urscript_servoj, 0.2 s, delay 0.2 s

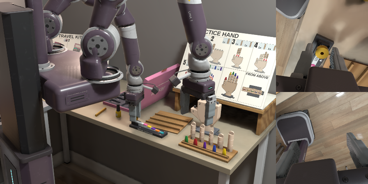R joints 41 16 30 117 0 17 -41, 284 -385 1012, 0 0 -100, 0 -100 0, 94. L joints -27 38 62 70 1 10 146, 355 37 828, 0 0 -100, 87 50 0, 36. Torso joints 824. Base. Camera -478 -1083 1494, 56 74 -37, 80 -61 -1
servoj([0.7195, 0.2849, 0.5207, 2.0377, 0.0006, 0.2993, -0.7201]) # right
rq_move(0) # right
servoj([-0.4713, 0.6643, 1.0742, 1.2240, 0.0203, 0.1806, 2.5447]) # left
rq_move(157) # left
set_torso([0.824])
set_base([0.000, 0.000, 0.0000])

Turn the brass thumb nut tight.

servoj([-0.4685, 0.6687, 1.0645, 1.2311, 0.0229, 0.1792, 2.8359]) # left
set_base([0.000, 0.000, -0.0004])
